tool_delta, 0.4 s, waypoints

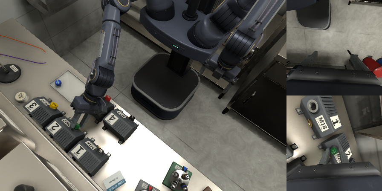R -197 762 285, -45 71 -54, -68 -67 -31, 30. L 350 676 459, 0 100 0, 77 0 -64, 110. Camera 840, 7 87 49, 100 -8 0

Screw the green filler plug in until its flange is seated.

R499499500500501475500 L499500501500500500500
